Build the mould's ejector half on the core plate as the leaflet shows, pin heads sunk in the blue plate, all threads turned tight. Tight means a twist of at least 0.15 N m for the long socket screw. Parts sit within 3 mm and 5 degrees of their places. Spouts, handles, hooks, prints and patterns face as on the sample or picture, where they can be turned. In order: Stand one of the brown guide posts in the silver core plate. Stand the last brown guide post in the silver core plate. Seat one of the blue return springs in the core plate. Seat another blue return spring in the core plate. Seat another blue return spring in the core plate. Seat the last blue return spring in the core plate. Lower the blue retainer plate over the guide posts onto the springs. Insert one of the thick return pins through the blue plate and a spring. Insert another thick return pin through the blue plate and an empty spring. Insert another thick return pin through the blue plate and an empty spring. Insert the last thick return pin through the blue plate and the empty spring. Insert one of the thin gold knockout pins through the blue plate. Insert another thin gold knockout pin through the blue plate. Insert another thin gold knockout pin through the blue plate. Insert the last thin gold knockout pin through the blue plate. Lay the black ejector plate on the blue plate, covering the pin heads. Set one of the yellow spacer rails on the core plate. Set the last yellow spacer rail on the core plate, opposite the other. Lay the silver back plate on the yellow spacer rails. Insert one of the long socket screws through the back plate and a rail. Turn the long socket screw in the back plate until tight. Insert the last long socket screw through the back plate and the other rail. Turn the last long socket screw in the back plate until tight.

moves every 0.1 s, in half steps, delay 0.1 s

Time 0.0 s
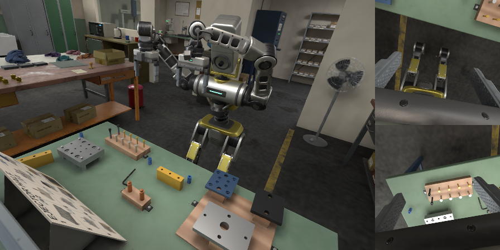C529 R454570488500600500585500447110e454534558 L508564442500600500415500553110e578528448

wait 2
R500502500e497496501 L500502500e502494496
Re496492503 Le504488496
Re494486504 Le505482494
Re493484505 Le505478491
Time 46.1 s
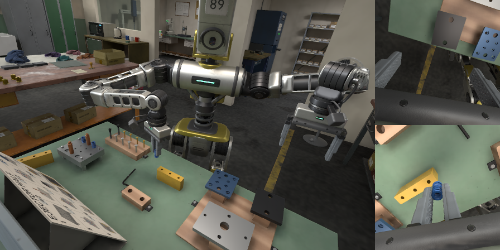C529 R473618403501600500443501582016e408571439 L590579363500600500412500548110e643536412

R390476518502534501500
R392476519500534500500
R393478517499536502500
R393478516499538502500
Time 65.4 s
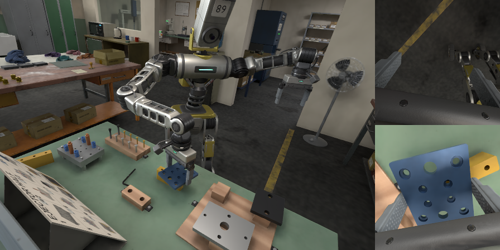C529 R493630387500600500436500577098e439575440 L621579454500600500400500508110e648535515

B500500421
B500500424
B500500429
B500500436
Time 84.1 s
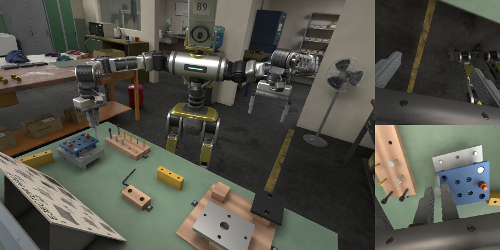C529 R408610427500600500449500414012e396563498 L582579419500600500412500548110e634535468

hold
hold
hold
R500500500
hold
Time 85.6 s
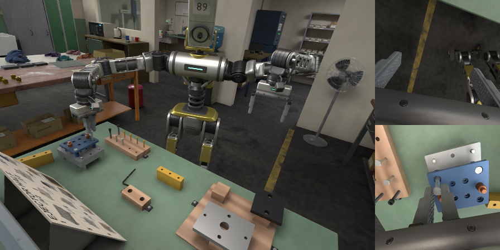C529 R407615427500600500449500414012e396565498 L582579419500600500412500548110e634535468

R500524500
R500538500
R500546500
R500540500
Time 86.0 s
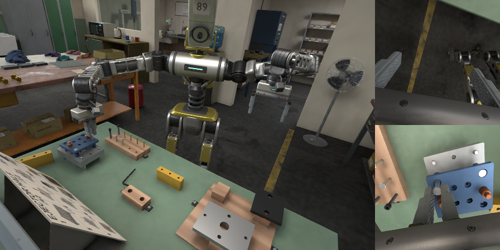C529 R407623427500600500449500414012e397567498 L582579419500600500412500548110e634535468

R500528500
R500514500
hold
hold
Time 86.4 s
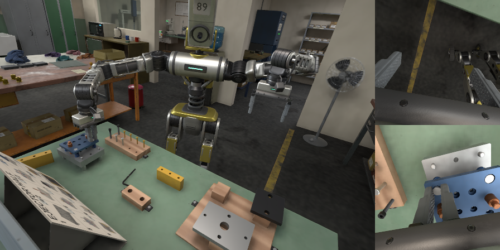C529 R407626427500600500449500414012e397569498 L582579419500600500412500548110e634535468

R500500500
hold
R500500500500500500510
R500500500500500500508
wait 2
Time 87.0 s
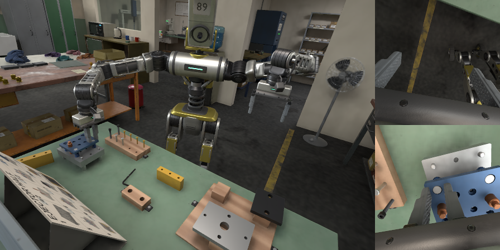C529 R407626427500600500449500414020e397569498 L582579419500600500412500548110e634535468

R500488500
R502464501
R516454513
R541466530
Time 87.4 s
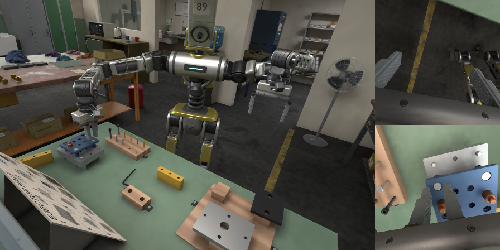C529 R408620427500600500449500414020e396567499 L582579419500600500412500548110e634535468

R563490543500502500505
R574510549
R577524552501504498500
R575530551
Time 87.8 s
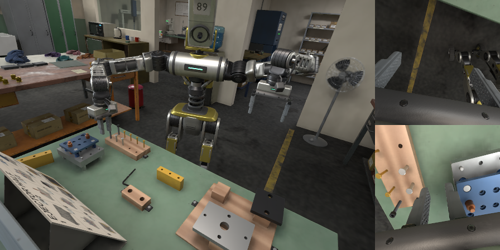C529 R422621437500600499448499415025e394567504 L582579419500600500412500548110e634535468

R565534544
R545538532
R525530517500502500500
R510516507
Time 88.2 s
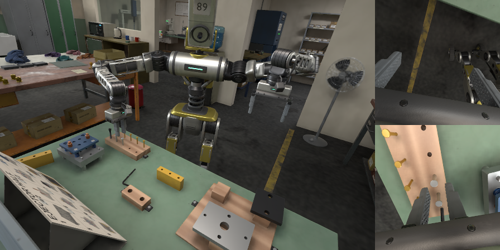C529 R432628444500600500447500415025e394570506 L582579419500600500412500548110e634535468

hold
hold
hold
R500508500
R500518500
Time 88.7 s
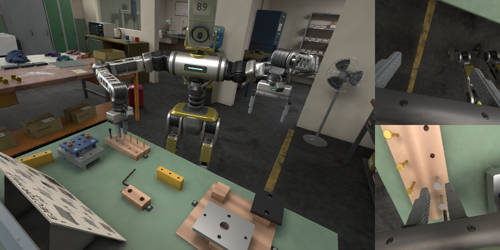C529 R433629445500600499446499416025e394571506 L582579419500600500412500548110e634535468

R500524500e502502496
R498522499
R498512499500500500500
hold
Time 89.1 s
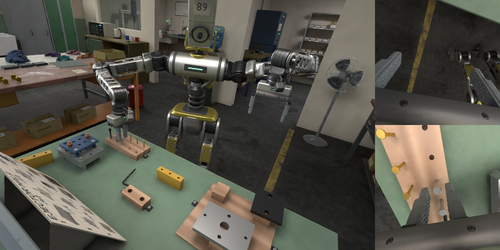C529 R433633445500600500447500415025e394571506 L582579419500600500412500548110e634536468

hold
R500500500500500500475
hold
hold
hold
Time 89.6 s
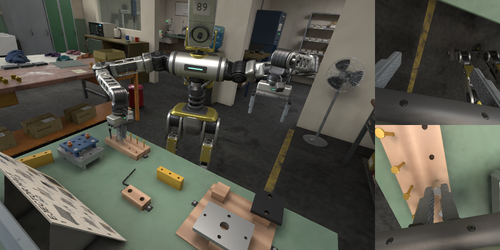C529 R433633445500600500447500415012e394571506 L582579419500600500412500548110e634536468

R500496500
R500470500
R500438500
R495410497
R484398492
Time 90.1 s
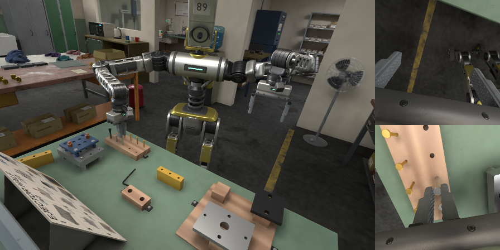C529 R433625445500600500446500416012e394568506 L582579419500600500412500548110e634536468

R460408477500498500500
R435426465
R415450455503498499500
R405470449
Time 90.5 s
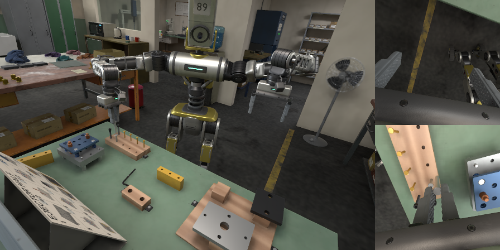C529 R422606439500600500447500415012e394562504 L582579419500600500412500548110e634536468

R401482448499498502500
R399482447
R399484447499498502500
R401488448
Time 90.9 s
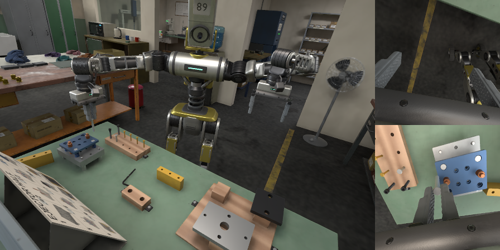C529 R402602428501600500448501414012e396560497 L582579419500600500412500548110e634536468

R408508451499498502500
R422530458
R446550473
R471556486
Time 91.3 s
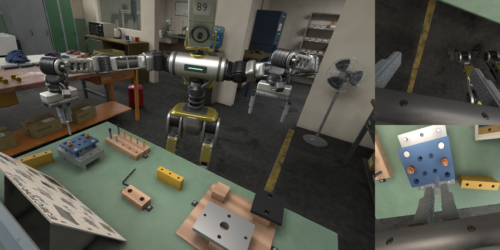C529 R384604419501600501449501414012e402560487 L582579419500600500412500548110e634536468

R489540495
R498516499
hold
hold
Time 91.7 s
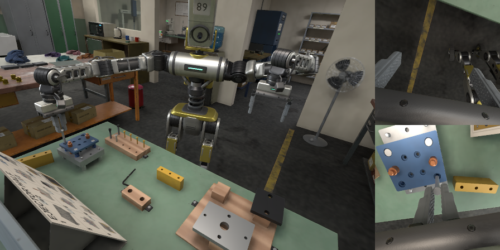C529 R382611418500600500449500414012e402562487 L582579419500600500412500548110e634536468

R498508499
R498514499
R500518500
R500516500
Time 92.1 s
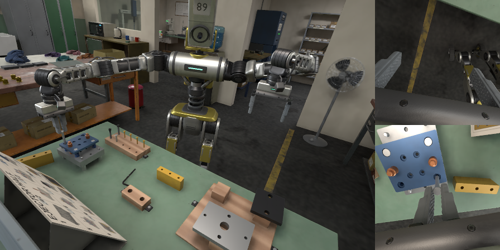C529 R382613418500600500449500414012e402563487 L582579419500600500412500548110e634536468

R500512500
hold
hold
hold
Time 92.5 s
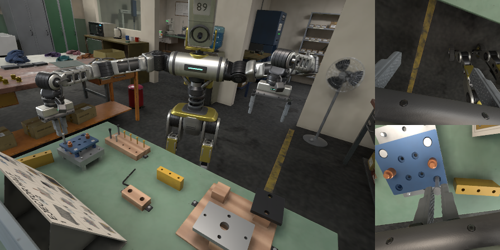C529 R382615418500600500449500414012e402563487 L582579419500600500412500548110e634536468

hold
R500516500
R500532500497498501500
R500544500
R499542502
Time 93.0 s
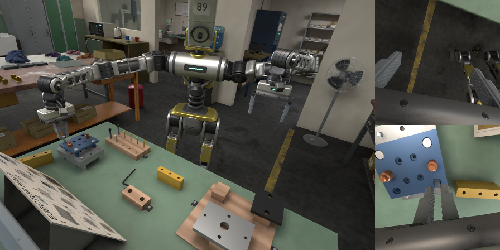C529 R382621418500600499450499413012e402566488 L582579419500600500412500548110e634536468

R502534501
R500522500
R500510500
hold
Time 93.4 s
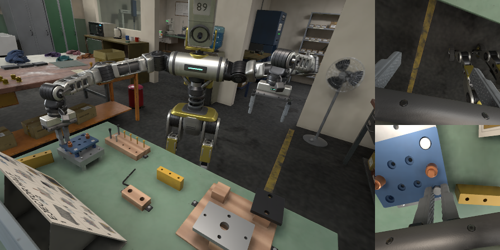C529 R382626418500600499450499413012e402568487 L582579419500600500412500548110e634536468

hold
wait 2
R500500500500502500510
R500500500500502500508
hold
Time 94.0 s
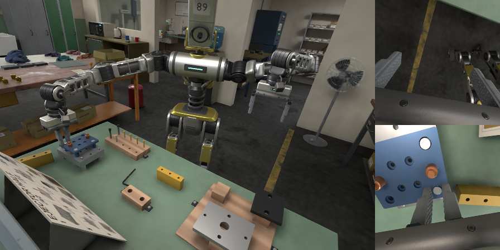C529 R382626418500600499449499414021e402568488 L582579419500600500412500548110e634536468

hold
R500484500
R502456501
R512434511
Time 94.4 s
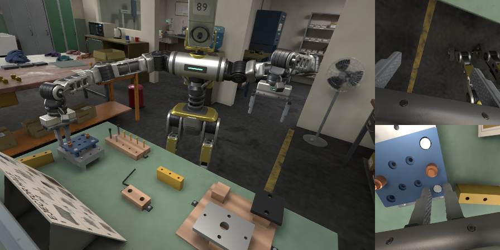C529 R382622418500600499449499414020e402566488 L582579419500600500412500548110e634536468

R534428526
R556448544502502501505
R574482558
R583512567
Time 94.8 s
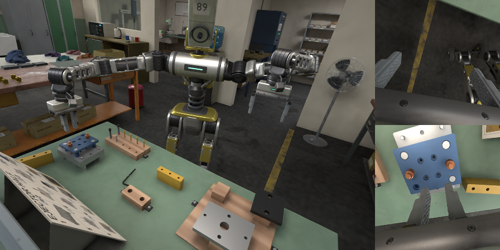C529 R392611426499600499449499414025e396564498 L582579419500600500412500548110e634536468

R585522568501502498500
R587526567e483498552
R587526567e486496545
R582530564502502496500e491506540
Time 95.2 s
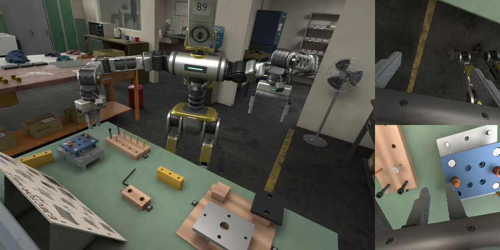C529 R410616440499600499448499415025e392564510 L582579419500600500412500548110e634536468

R575540560e494512533
R560548546501502498500e497508519
R539554529e500514509
R521542513e501512503
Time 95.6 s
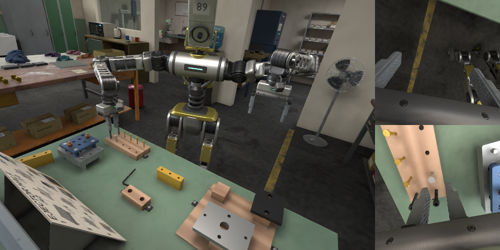C529 R423625450499600500447499415025e391566515 L582579419500600500412500548110e634536468

R508522506
hold
hold
hold
R498510499
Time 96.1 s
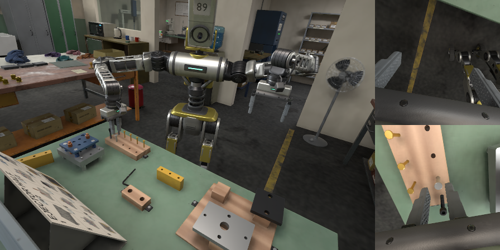C529 R424628451500600500447500415025e391567515 L582579419500600500412500548110e634536468

R498520499
R498524499
R497522501
R499514502
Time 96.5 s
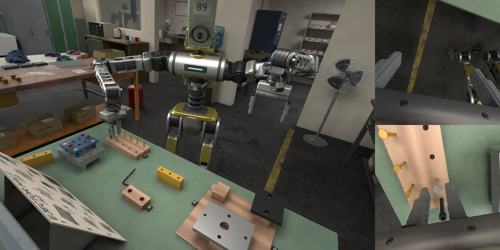C529 R423633451500600500447500415025e391568515 L582579419500600500412500548110e634536468

hold
hold
R500500500500500500475
hold
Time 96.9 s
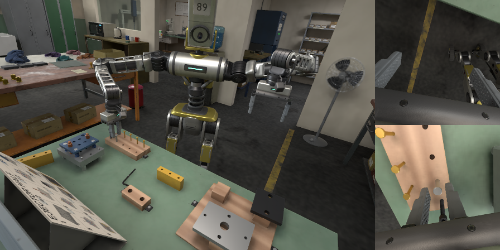C529 R423633451500600500447500415013e391569515 L582579419500600500412500548110e634536468

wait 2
R500496500
R500474500
R500448500
R496422498
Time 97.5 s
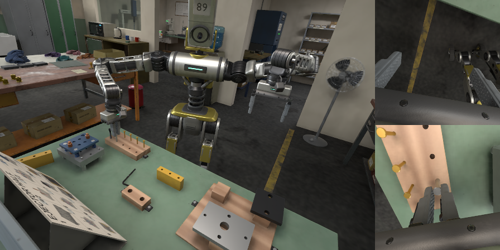C529 R423628451500600500447500415012e391567515 L582579419500600500412500548110e634536468

R491410495
R470416485500498500500
R445434472
R425460462
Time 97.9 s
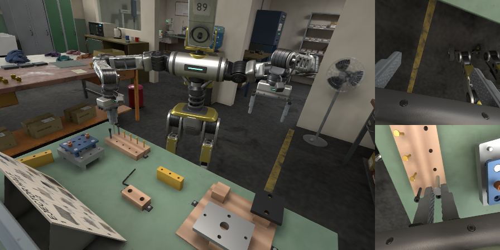C529 R419612449500600500447500415012e391563515 L582579419500600500412500548110e634536468

R414482457500498500500
R411494455500496500500
R413498456
R429510464499498502500
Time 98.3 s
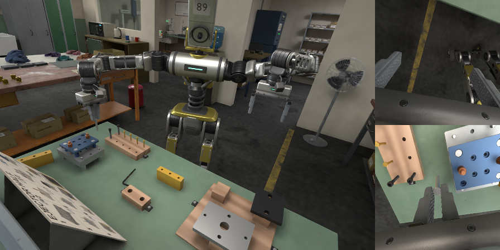C529 R401608440501600500449501414012e392562510 L582579419500600500412500548110e634536468

R450520475
R475516487
R491506495
hold
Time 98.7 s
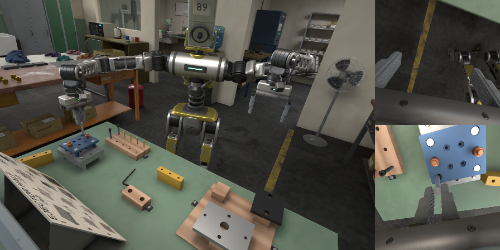C529 R392611435500600500449500414012e393563507 L582579419500600500412500548110e634536468

hold
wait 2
R503500499
hold
hold
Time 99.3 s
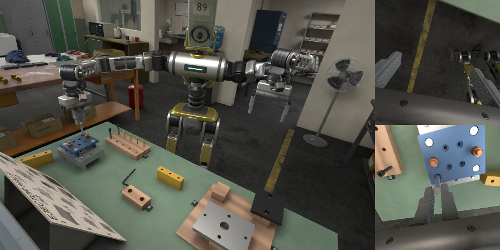C529 R392611435500600500449500414012e393563507 L582579419500600500412500548110e634536468

hold
R500508500
R497516501
R497520501
R499516502
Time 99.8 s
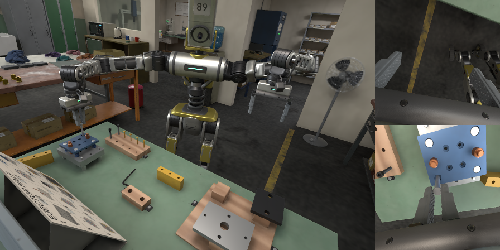C529 R392613435500600500449500414012e393564507 L582579419500600500412500548110e634536468

R500510500
hold
hold
hold
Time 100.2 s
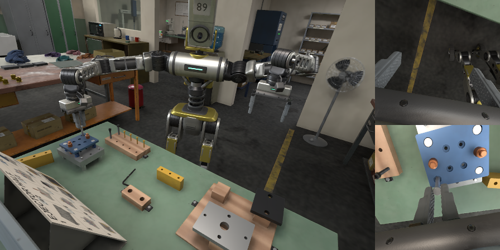C529 R392615435500600500449500414012e393564507 L582579419500600500412500548110e634536468

R500516500
R501532498503500499500
R500544500
R500544500
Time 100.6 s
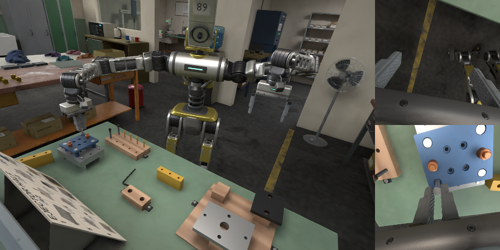C529 R392621435501600501449501414012e393566506 L582579419500600500412500548110e634536468

R499534502
R500522500
hold
hold
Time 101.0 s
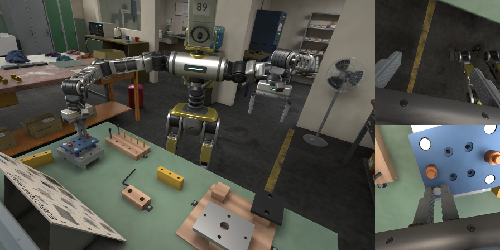C529 R392626435501600501449501414012e393568507 L582579419500600500412500548110e634536468

R500500500
hold
R500500500500500500510
R500500500500500500508
R500496500
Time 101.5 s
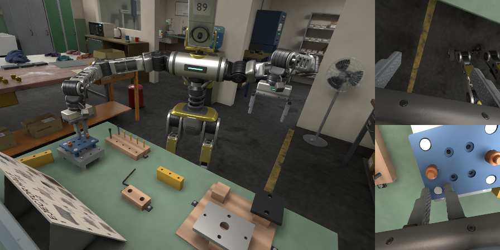C529 R392626435501600501449501414020e393568507 L582579419500600500412500548110e634536468

R500474500500498500500
R502450501
R513428509500496500500
R527424518500494500500
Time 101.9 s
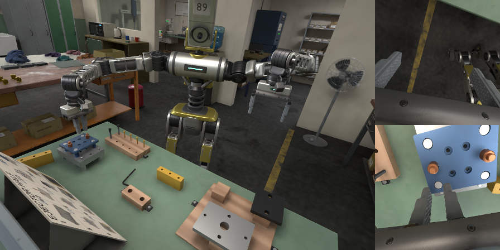C529 R393617436501600501451501413020e393565507 L582579419500600500412500548110e634536468

R550454534500494500500
R568494548500494500500e489488539
R577522552500494500500
R579532551500494500500
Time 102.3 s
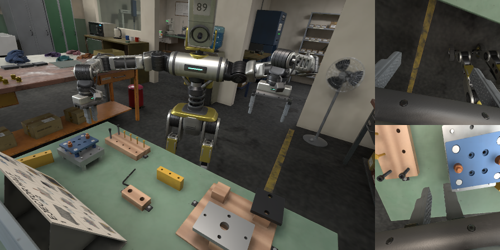C529 R406612444500600500455500411020e391563515 L582579419500600500412500548110e634536468

R579540551501494498500
R577540552501494498500
R575540551500492500500
R570542547500490500500
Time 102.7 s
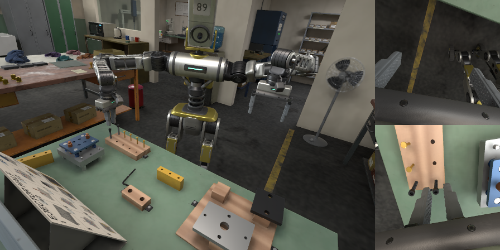C529 R422621455500600500460500409020e390564520 L582579419500600500412500548110e634536468

R555542537
R537538523
R519524512
hold
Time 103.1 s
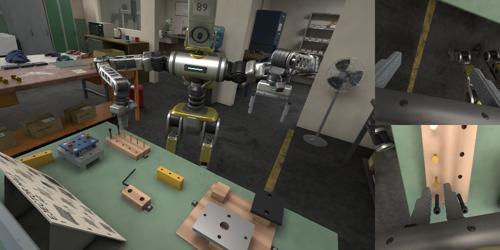C529 R431628461500600500462500407020e390566520 L582579419500600500412500548110e634536468

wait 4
R498500499
hold
R498500499
hold
hold
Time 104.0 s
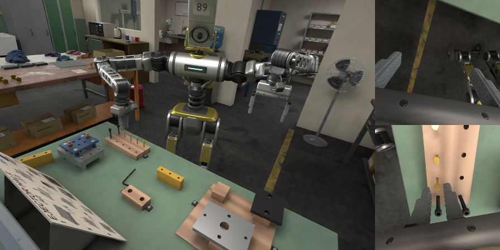C529 R431628461500600500462500408020e390566520 L582579419500600500412500548110e634536468

R497508501
R496518503
R496524503
R499522502
R500514500
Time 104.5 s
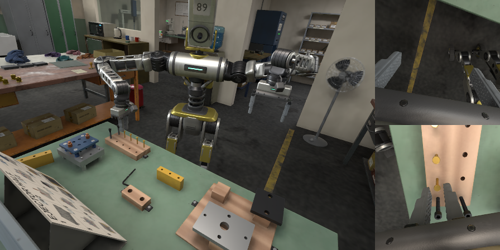C529 R430632461500600500462500408020e390567521 L582579419500600500412500548110e634536468

hold
hold
R500500500500498500480
hold
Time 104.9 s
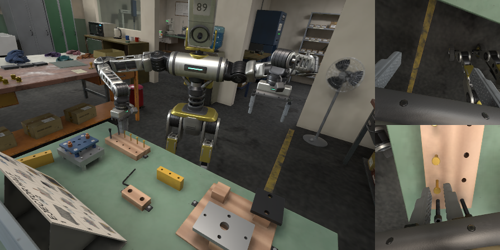C529 R430633461500600500462500407018e390568520 L582579419500600500412500548110e634536468

hold
hold
R500496500
R500468500
R499436497
